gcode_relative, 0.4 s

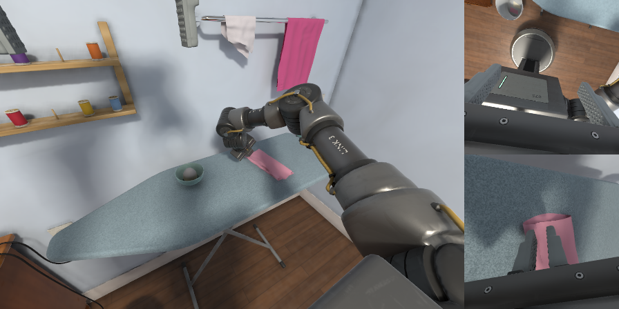R 687 -441 913, 37 -57 -73, 8 -76 64, 16. L 315 -41 1390, 0 0 -100, 0 -100 0, 110. Camera 127 -43 1391, 71 -39 -58, -48 -88 0

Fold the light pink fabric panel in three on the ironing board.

T1 G91 G1 X-24.3 Y9.1 Z36.2 A3.3 B-0.2 C0.1 S23.5
